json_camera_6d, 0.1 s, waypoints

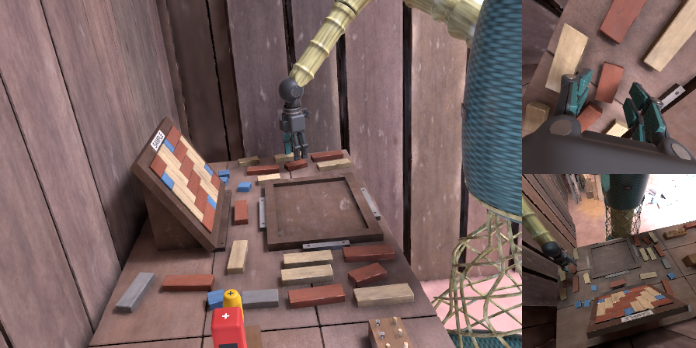R 128 -81 1534, 11 91 41, 39 34 -86, 64. Base. Camera 642, -10 -90 -42
{"arm": {"position": [0.128, -0.081, 1.534], "rotation": [0.917, -0.250, 0.312, 0.385, 0.341, -0.858], "gripper": 0.064}, "base": [0.000, 0.000, 0.000]}

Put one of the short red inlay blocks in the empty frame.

{"arm": {"position": [0.129, -0.072, 1.539], "rotation": [0.919, -0.248, 0.306, 0.379, 0.346, -0.858], "gripper": 0.052}, "base": [0.000, 0.000, -0.001]}
